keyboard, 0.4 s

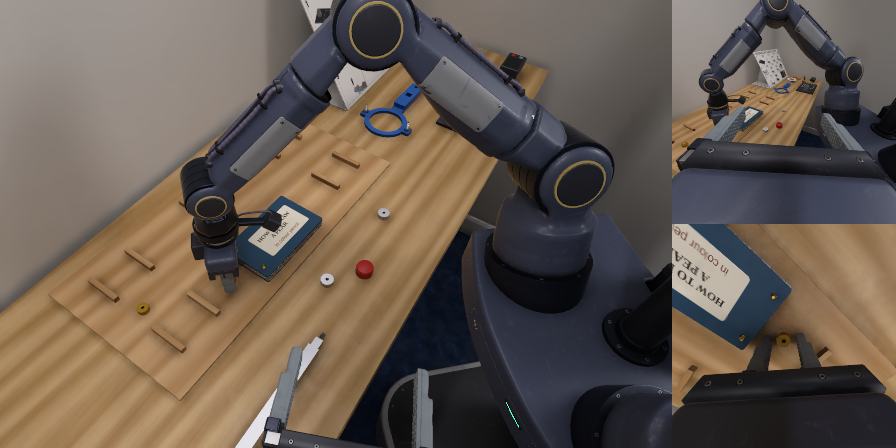R -159 707 454, 0 100 0, 20 0 -98, 36. L 39 431 169, 16 15 98, 99 1 -16, 110. Base. Camera 731, 3 77 63, 100 -4 0

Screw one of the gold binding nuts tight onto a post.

R> a1 f2 x36
